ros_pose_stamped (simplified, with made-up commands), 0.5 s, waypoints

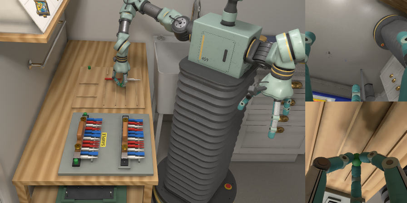R 189 -488 876, 0 0 -100, -60 80 0, 12, tips 0 -13 146, 13 8 146, -13 8 146. L 511 366 1260, 0 0 -100, 0 -100 0, 142, tips 0 82 147, 71 -41 147, -71 -41 147. Base. Camera 1352 494 1818, -69 -45 -57, -59 81 7
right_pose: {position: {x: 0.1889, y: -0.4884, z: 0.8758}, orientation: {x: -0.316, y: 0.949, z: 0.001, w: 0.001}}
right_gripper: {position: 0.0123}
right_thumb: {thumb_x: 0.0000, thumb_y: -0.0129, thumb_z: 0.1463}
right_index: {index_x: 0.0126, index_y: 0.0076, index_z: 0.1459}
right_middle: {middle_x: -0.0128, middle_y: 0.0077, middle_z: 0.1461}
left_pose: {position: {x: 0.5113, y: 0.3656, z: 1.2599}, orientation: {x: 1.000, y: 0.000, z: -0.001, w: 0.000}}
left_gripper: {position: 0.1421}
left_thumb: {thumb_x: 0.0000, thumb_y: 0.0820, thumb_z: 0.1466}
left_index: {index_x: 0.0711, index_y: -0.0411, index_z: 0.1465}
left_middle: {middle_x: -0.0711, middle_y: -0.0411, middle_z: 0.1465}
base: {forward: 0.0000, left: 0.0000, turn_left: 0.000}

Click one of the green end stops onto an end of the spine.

right_pose: {position: {x: 0.3492, y: -0.3448, z: 0.9035}, orientation: {x: -0.233, y: 0.972, z: 0.002, w: 0.001}}
right_gripper: {position: 0.0000}
right_thumb: {thumb_x: 0.0000, thumb_y: -0.0043, thumb_z: 0.1420}
right_index: {index_x: 0.0018, index_y: 0.0008, index_z: 0.1401}
right_middle: {middle_x: -0.0026, middle_y: 0.0014, middle_z: 0.1403}
left_pose: {position: {x: 0.5114, y: 0.3658, z: 1.2598}, orientation: {x: 1.000, y: 0.000, z: -0.001, w: 0.001}}
